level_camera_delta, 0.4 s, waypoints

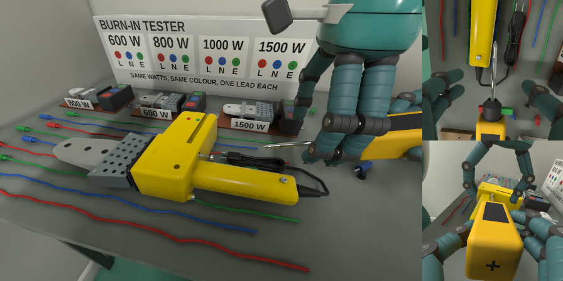R 237 119 154, -96 23 14, 8 -24 97, 36, tips 0 -27 145, 12 29 146, -12 24 147. L 126 122 168, 0 100 -1, 14 1 99, 74, tips 0 47 146, 12 -44 147, -12 -45 147. Base. Head 14 40. Camera 248, 0 64 77, 100 0 0

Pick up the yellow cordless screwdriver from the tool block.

R455542510494501510485t500540479i500465486m500467485 L500501500500500500501t500500499i500500500m500500500 B500500500
